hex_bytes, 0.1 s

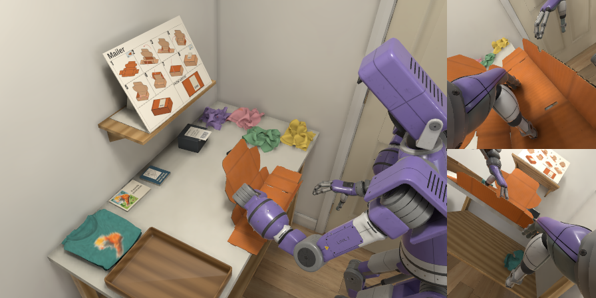R 446 1099 988, -41 90 13, -82 -42 38, 96, tips 15 -12 123, 21 106 124, 4 106 126, -13 107 121. L 147 1081 906, 0 100 3, -50 3 -87, 96, tips 15 13 122, 21 -106 124, 4 -106 125, -12 -107 122. Base. Camera 1875, 0 64 77, 100 -1 0

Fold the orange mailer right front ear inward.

7E288B83F80080080000080080080080080080080080080080080080080080080080080080015B800800800800800800800800800800800800800800800
